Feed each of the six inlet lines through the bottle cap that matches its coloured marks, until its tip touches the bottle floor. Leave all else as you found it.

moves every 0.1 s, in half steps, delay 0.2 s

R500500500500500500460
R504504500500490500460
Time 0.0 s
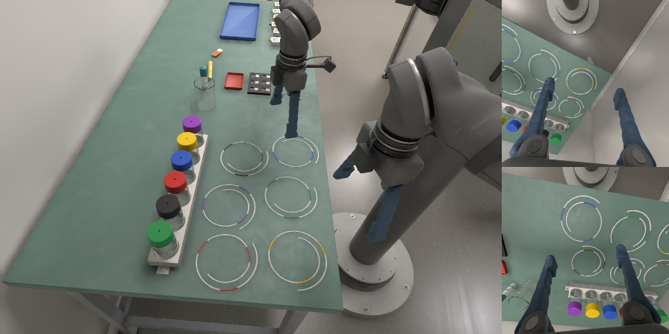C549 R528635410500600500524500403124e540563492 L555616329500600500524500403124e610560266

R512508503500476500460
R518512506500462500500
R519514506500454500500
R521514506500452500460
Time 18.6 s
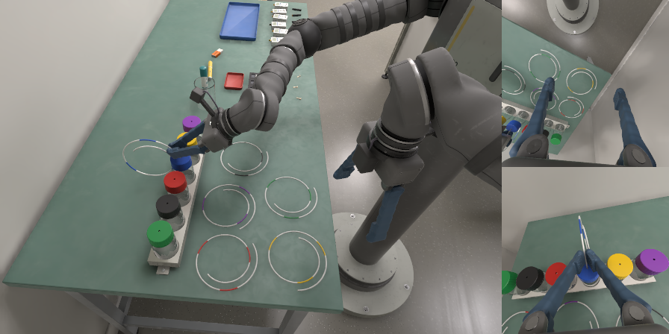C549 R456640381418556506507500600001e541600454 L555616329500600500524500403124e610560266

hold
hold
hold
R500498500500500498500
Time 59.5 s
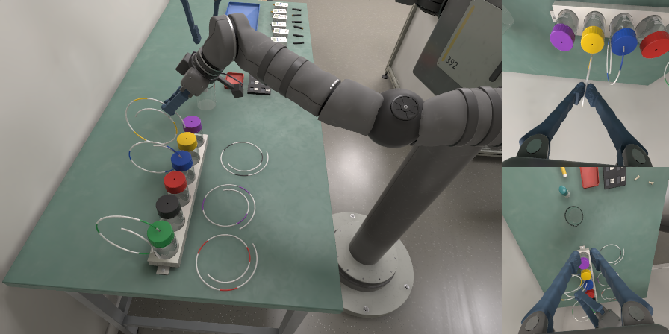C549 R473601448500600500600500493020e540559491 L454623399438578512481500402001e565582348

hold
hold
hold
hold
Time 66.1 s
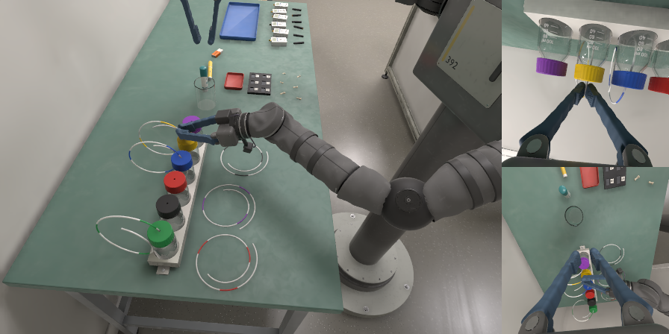C549 R473601448500600500600500493020e540559491 L458639399407531518481500402006e579615329

L498500500
L494492501499500490500
L488484503496500479500
L483478504493500467500
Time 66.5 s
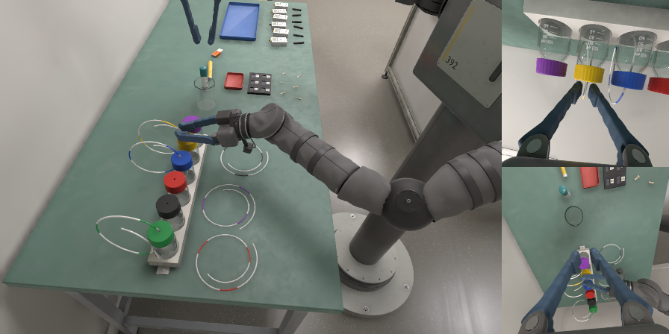C549 R473601448500600500600500493020e540559491 L458639398407531518482500402013e579614329

L481480504490500457500
L479480506491500453500
L479480504491500453500
L485486507494502463500
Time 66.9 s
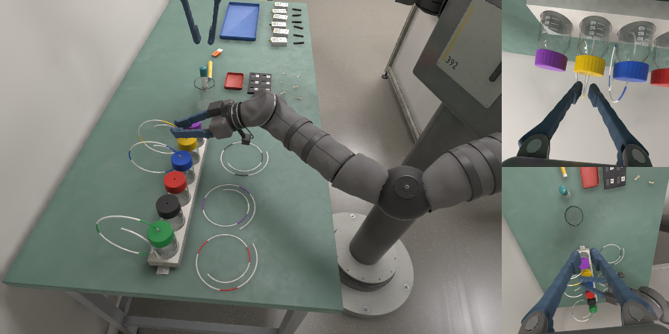C549 R473601448500600500600500493020e540559491 L455636399414548516482500402013e572602333

L493490505496502476500
hold
hold
hold
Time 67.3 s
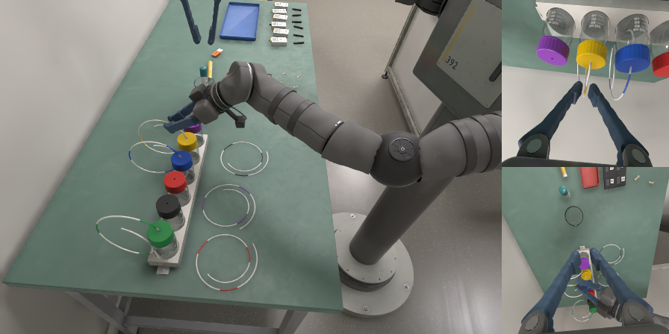C549 R473601448500600500600500493020e540559491 L452633400426565515481500402013e568593340

L498500500500500500487
hold
hold
hold
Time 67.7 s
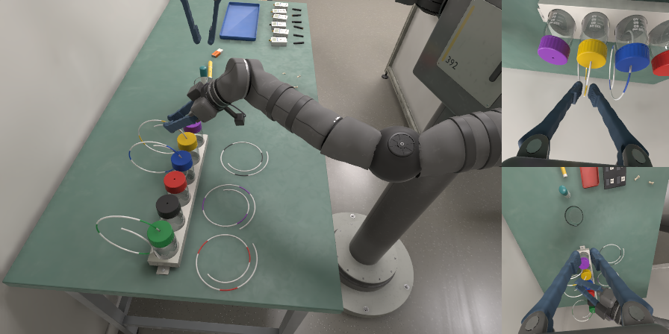C549 R473601448500600500600500493020e540559491 L452633400426566514481500402013e568593340

hold
hold
L502502498500500502500
L508510497503498512500e509520471
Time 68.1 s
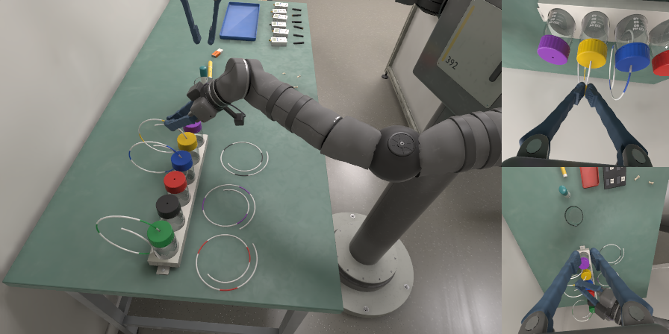C549 R473601448500600500600500493020e540559491 L452633400426566515481500402001e568593340

L515520495505498527500e519546450
L523530494506500537500
L524532496508500539500
L522526498507502533500
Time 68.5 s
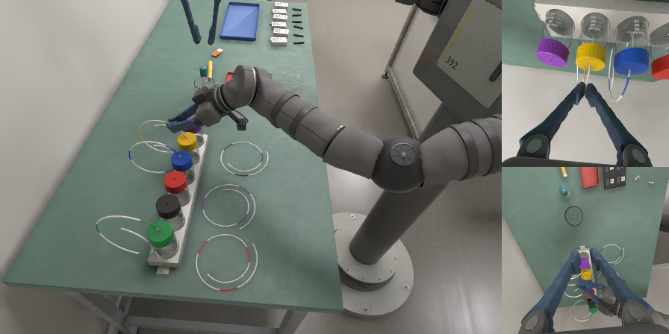C549 R473601448500600500600500493020e540559491 L454636399419556515482500402001e570598334

L516518500506502523500
L508512499
L504508500501500506500
hold
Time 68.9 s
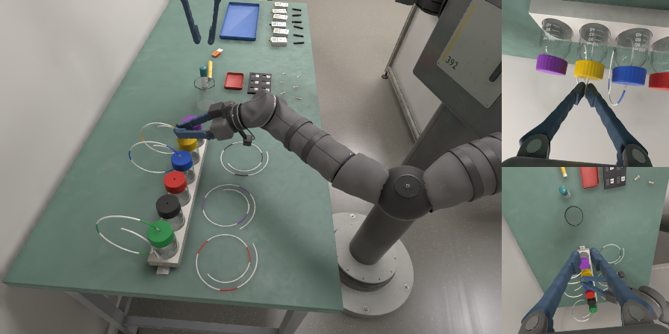C549 R473601448500600500600500493020e540559491 L457639399411543517481500402001e575608329

L500506500
hold
hold
L500504500500500498519
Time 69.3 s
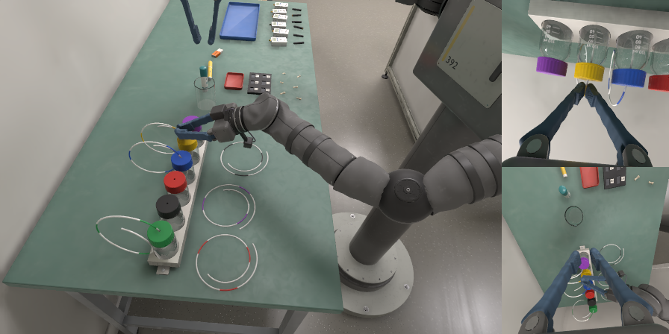C549 R473601448500600500600500493020e540559491 L457639399411541517481500402001e575608329

hold
hold
hold
hold
hold
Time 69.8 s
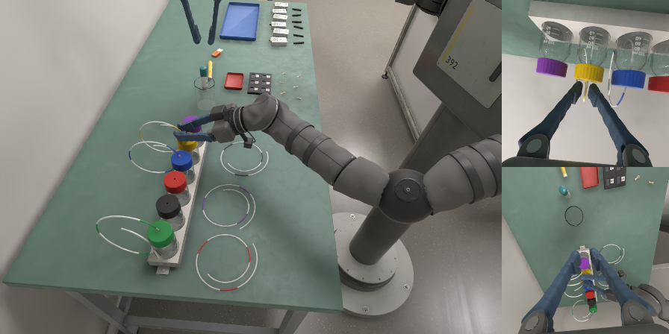C549 R473601448500600500600500493020e540559491 L457640399411542517481500402020e575608329

L504494498498500496500
L515482495497500488500
L527472495496500479500
L535464493495500473500
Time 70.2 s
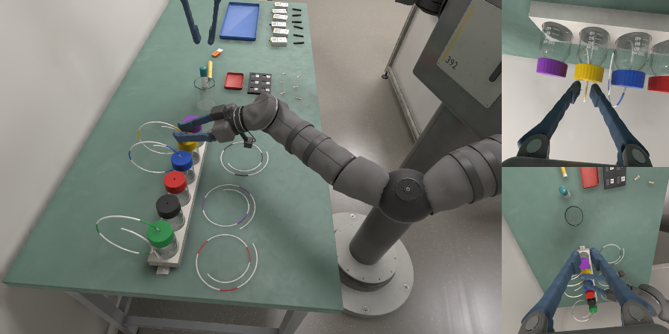C549 R473601448500600500600500493020e540559491 L458638398413545517481500402020e575607329

L533470495495500473500
L521480496
hold
hold
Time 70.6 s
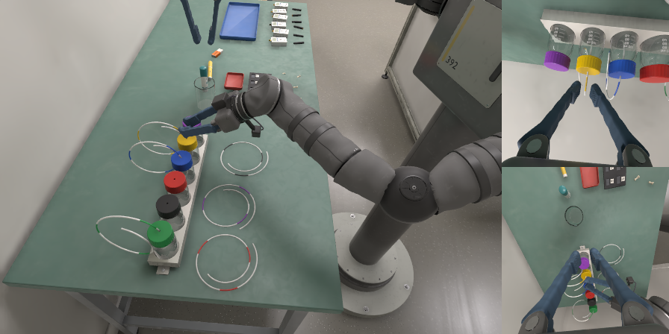C549 R473601448500600500600500493020e540559491 L463634397419556516481500402020e573602326

hold
hold
L527500487499514494493e504486460
L555498473495526485500
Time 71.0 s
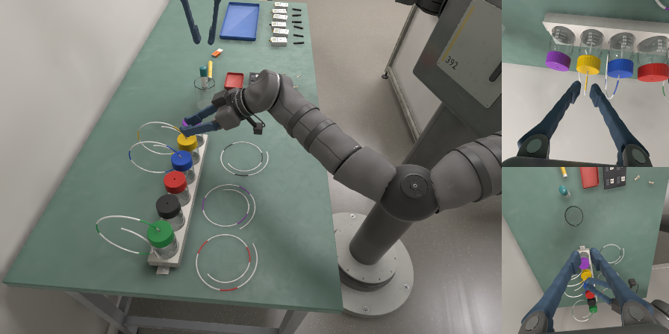C549 R473601448500600500600500493020e540559491 L463633397419557516481500402020e573602326

L572498459494538481500
L575500455492542479500
L567506453492544479500
L558508446492542479500
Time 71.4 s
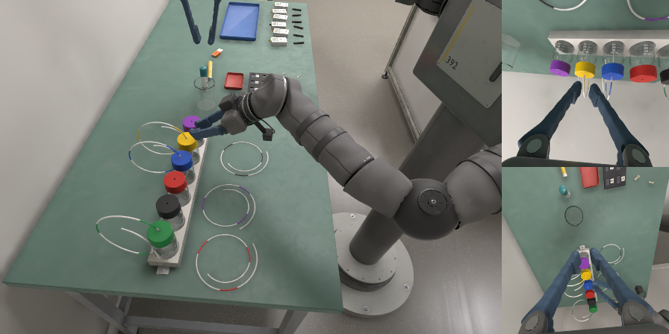C549 R473601448500600500600500493020e540559491 L473633392428564527465499407013e576598312

L546514438490542479500
L539516436488542481500
L533518433488544481500
L531516433488544483500
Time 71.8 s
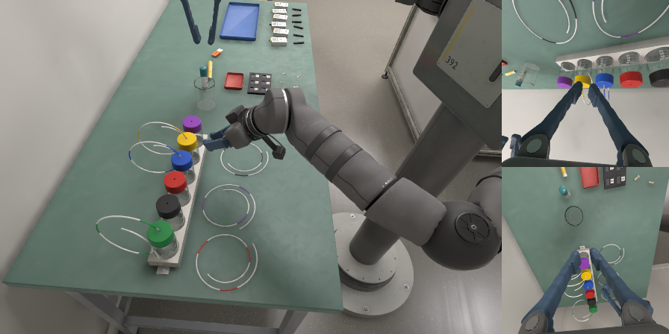C549 R473601448500600500600500493020e540559492 L483636381446574539441499420013e580593301

L531516431486542482500
L531518433484542484500
L531518431484542484500
L531520431483542486500
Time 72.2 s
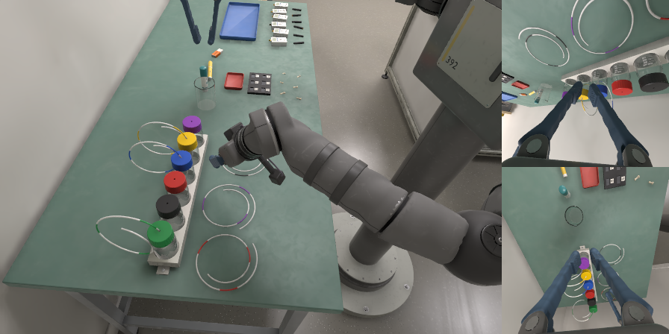C549 R473601448500600500600500493020e540559492 L487638371461581544425500434013e582590296

L529520431481542488500
L529520431481542490500
L529522431479542490500
L529522429479542490500
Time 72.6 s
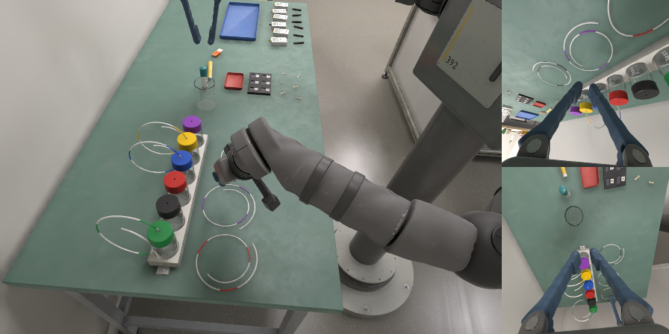C549 R473601448500600500600500493020e540559491 L493642358480589542409499458013e582588295

L529524429479542492500
L529524429479540494500
L529524429478540496500
L530524427478540498500
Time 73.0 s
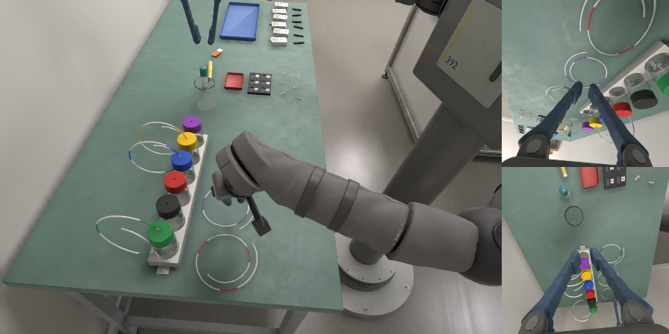C549 R473601448500600500600500493020e540559491 L498645347492593535402500478013e581586295

L527526428478542498500
L528526426478542498500
L527528428478542500500
L527526428478540502500
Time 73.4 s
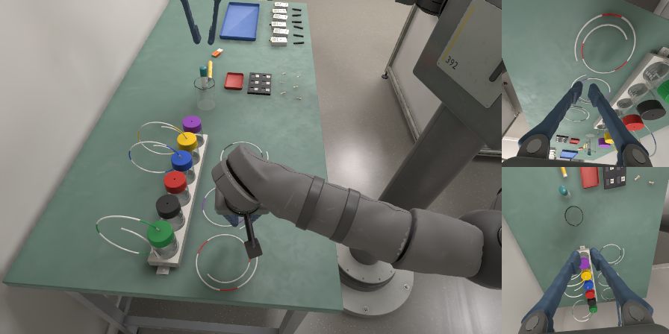C549 R473601448500600500600500493020e540559491 L502650335500597524400500502013e582586294

L527528428478540504500
L525530428477540506500e523504472
L525540434479540506500
L520554444481538506500
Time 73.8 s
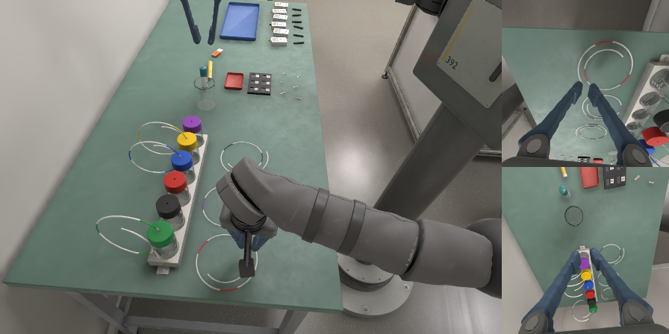C549 R473601448500600500600500493020e540559491 L507655322502600510404499529013e585587290

L514566463485530505500
L506568481489522505500
L503548494494512503500
hold
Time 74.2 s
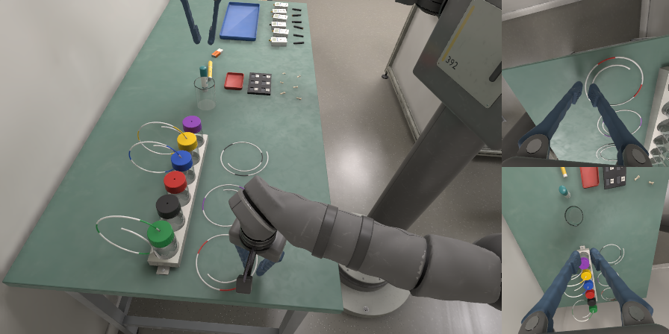C549 R473601448500600500600500493020e540559491 L510666315501600501411500545013e588592288

hold
hold
hold
L498506498
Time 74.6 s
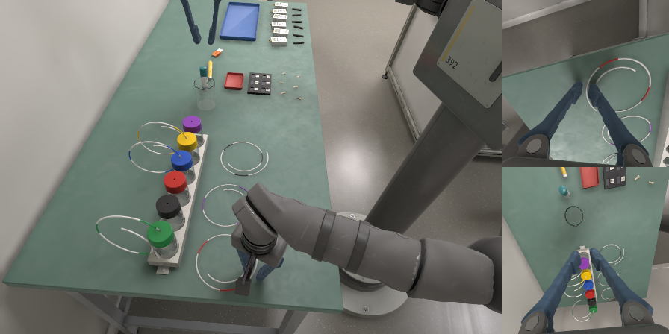C549 R473601448500600500600500493020e540559491 L510667315500600500411500546013e588593288

L498512498
L498518500
L502518500
L522514498500494500500
L547508497500488500500
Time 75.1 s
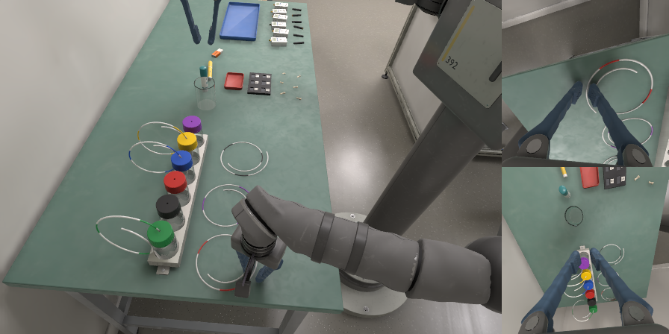C549 R473601448500600500600500493020e540559491 L510670315500600500411500546013e588595289

L571504493500482500500
L587502495500480500500
L599502494500478498500
L609502493500478498500
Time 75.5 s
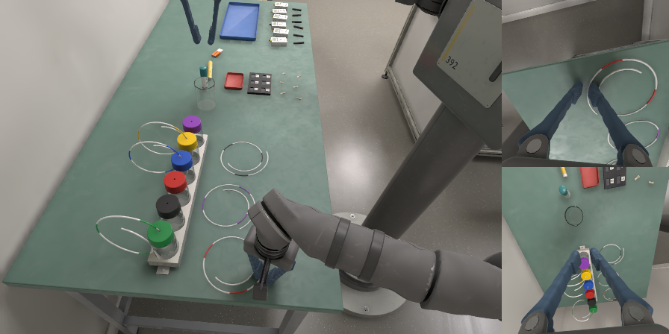C549 R473601448500600500600500493020e540559491 L521671314499600500407499537013e596595281

L613502491500478498500
L615502492500480498500
L613502493502484498500
L609502493502486498500
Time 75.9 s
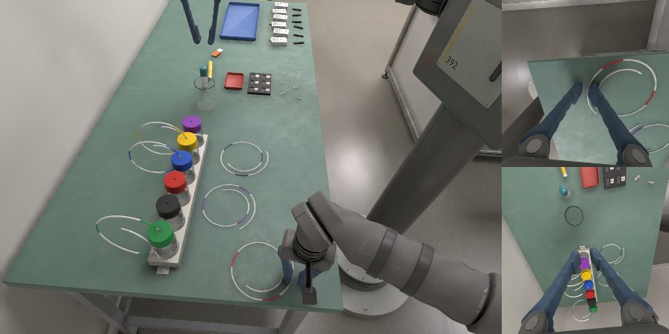C549 R473601448500600500600500493020e540559492 L538671313499600499403499526013e609594270

L599502494500490496500
L589502495500490496500
L575502496
L561502496500494498500
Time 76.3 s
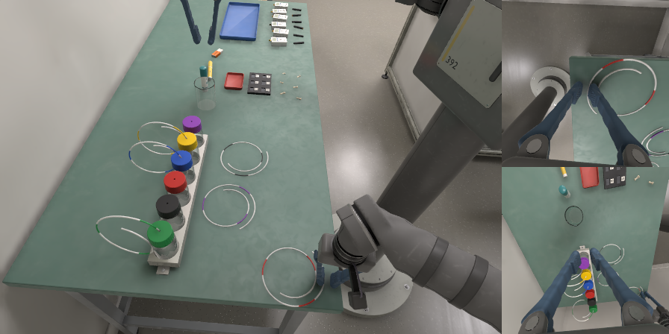C549 R473601448500600500600500493020e540559492 L555671312499600500402499519013e622592263

L539502496
L518502498
hold
hold
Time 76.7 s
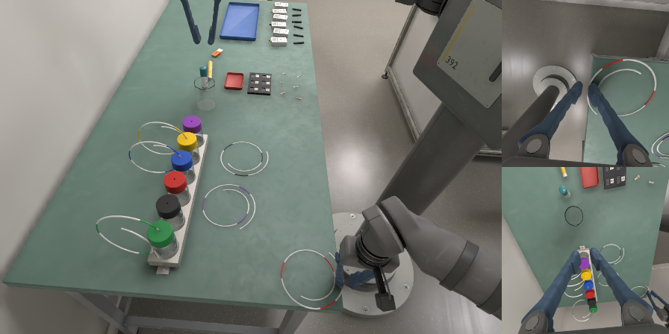C549 R473601448500600500600500493020e540559491 L563671312499600500401499516013e628591261

hold
L508502499
L514504497
L516504498
L512504497
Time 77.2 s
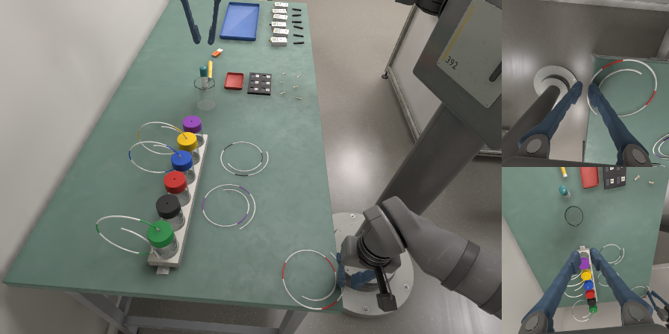C549 R473601448500600500600500493020e540559491 L564671312500600500401500517013e628591261

L508506499
L504508498
L500506500
hold
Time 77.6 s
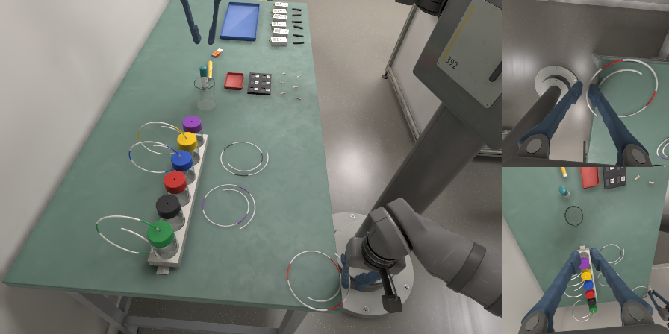C549 R473601448500600500600500493020e540559491 L566672311500600500401500517013e630591260

hold
hold
L500500500500500500487
hold
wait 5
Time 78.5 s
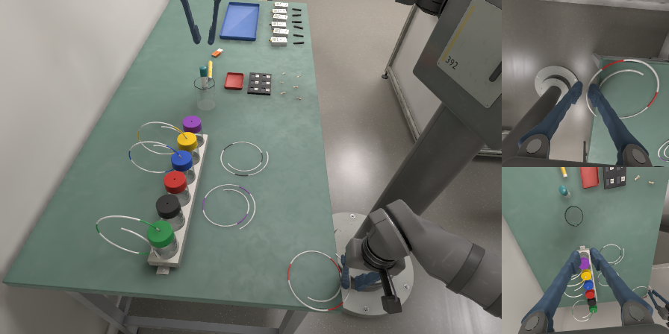C549 R473601448500600500600500493020e540559491 L566672311500600500401500517013e630591260

hold
hold
hold
L492468501
L482434500500502500500
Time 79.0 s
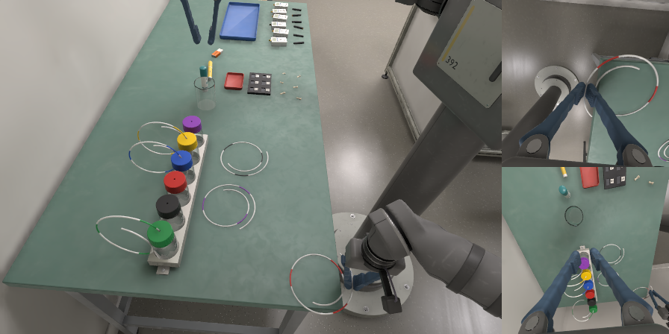C549 R473601448500600500600500493020e540559491 L566672311500600500401500517002e630591260

L470404501500504500500
L460392502498508500500
L449386503494514501500
L441386506492518501500
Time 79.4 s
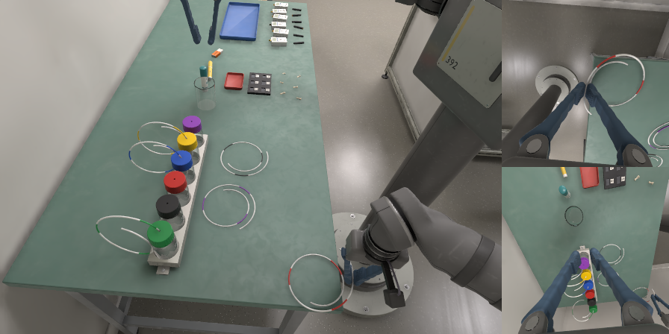C549 R473601448500600500600500493020e540559491 L562659311499600500402500519002e627586260

L431388511490524501500
L420394518490528503500
L409404529485534505500
L404416538483538506500
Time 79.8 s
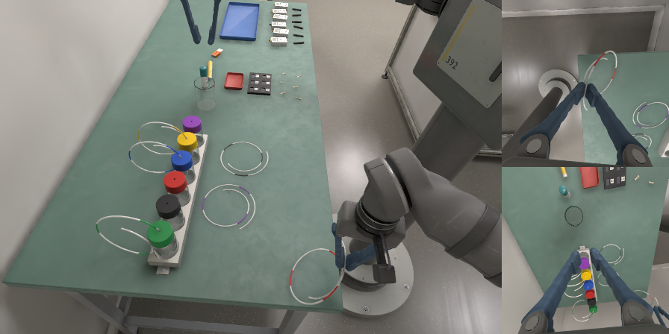C549 R473601448500600500600500493020e540559491 L549638313498600494406500533002e616578263

L399430546483542508500
L396442552483544510500
L398454554485544513500
L400462558484544515500
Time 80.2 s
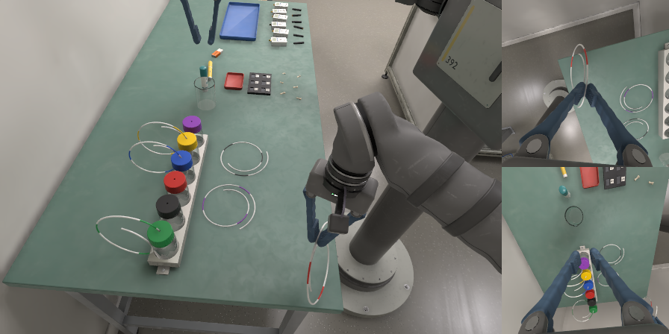C549 R473601448500600500600500493020e540559491 L534627320492599487415500552002e600572272

L400466558484544515500
L400468558486546517500
L398472558486546517500
L398474558488544519500
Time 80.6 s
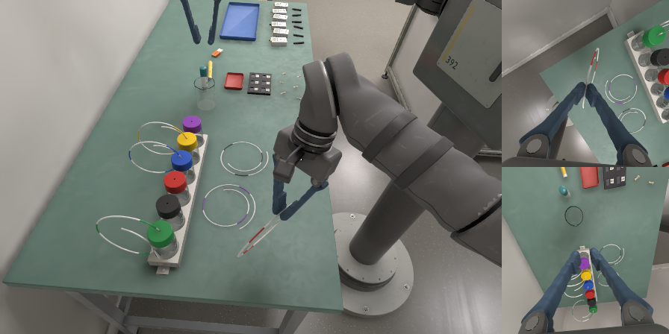C549 R473601448500600500600500493020e540559491 L516621330481596481431501573002e587571284

L397476560490544519500
L399476560492544519500
L399478560492546521500
L399480560494546521500
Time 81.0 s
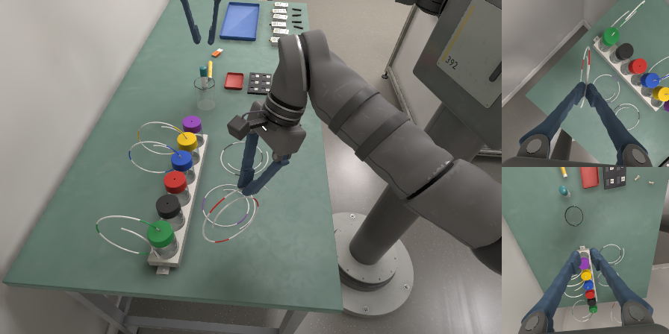C549 R473601448500600500600500493020e540559491 L497616341466592483455501589002e579575295

L397482560494546521500
L397482560496544522500
L395484562496544524500
L393486562498544524500
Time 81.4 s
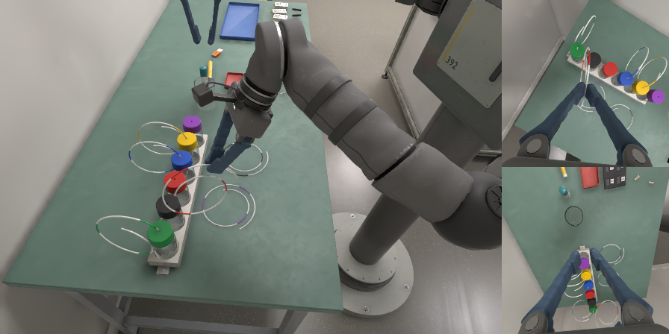C549 R473601448500600500600500493020e540559491 L482613350455588489477500597002e573578306

L385488559500542524500
L380496554502538522500
L381512542502528516500
L391528527501516512500
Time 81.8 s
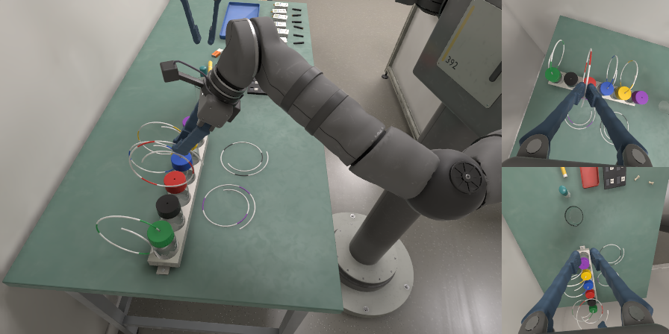C549 R473601448500600500600500493020e540559491 L463611360444583501501500600002e569579318

L420548512
L451564503499502506500
L478568498
L490562497
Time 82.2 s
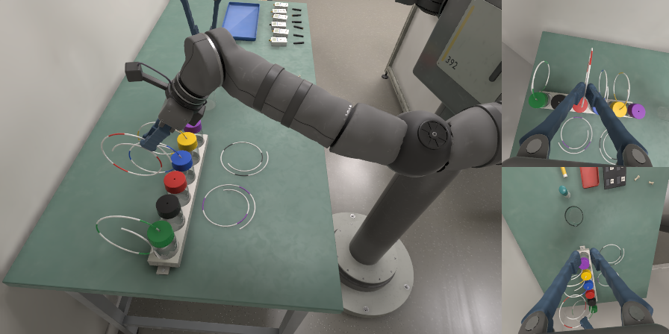C549 R473601448500600500600500493020e540559491 L449618364441581505509500600002e565577333

L498542498
hold
hold
hold
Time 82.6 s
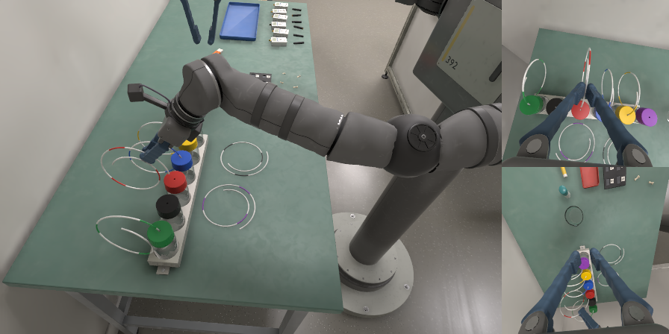C549 R473601448500600500600500493020e540559491 L448626364440580505509500600002e566581334

hold
hold
hold
hold
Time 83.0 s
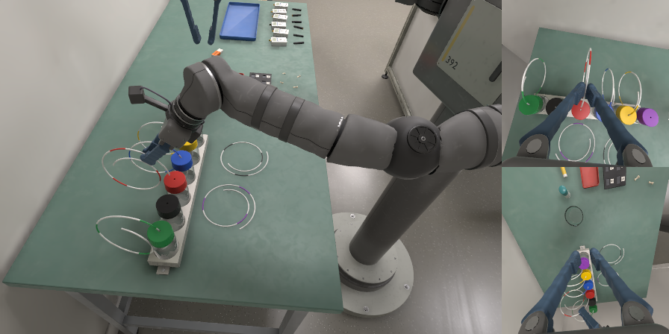C549 R473601448500600500600500493020e540559491 L448626364440580505509500600002e566581333

hold
hold
hold
hold
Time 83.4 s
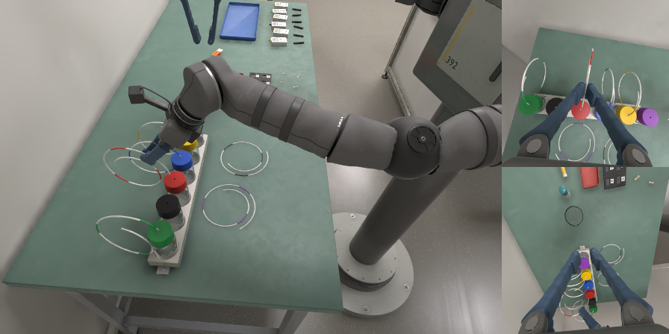C549 R473601448500600500600500493020e540559491 L448626364440580505509500600002e566581333

hold
hold
hold
hold
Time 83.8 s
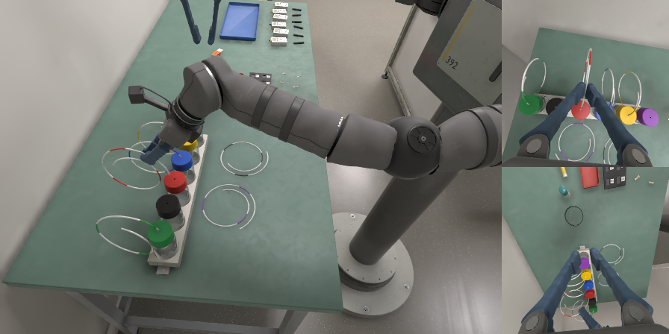C549 R473601448500600500600500493020e540559491 L448626364440580505509500600002e566581333

hold
hold
hold
hold
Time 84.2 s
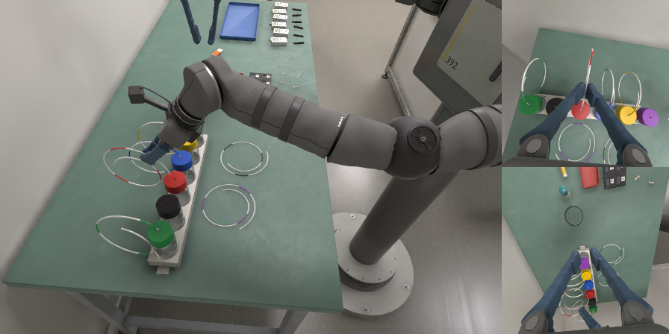C549 R473601448500600500600500493020e540559491 L448626364440580505509500600002e566581333

L502506500
L506510499
L510516499
L510516499
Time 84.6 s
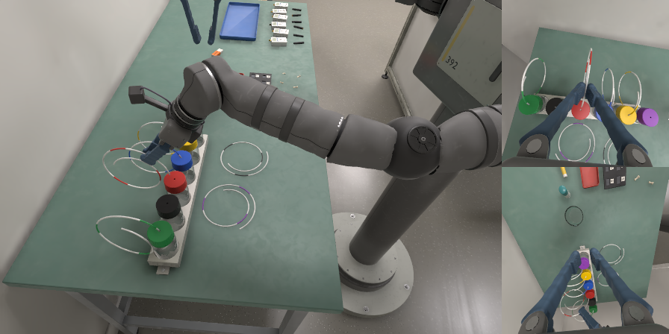C549 R473601448500600500600500493020e540559491 L448627364440580505509500600002e566582333

L508516499
L502514498
L500512498
L500512500
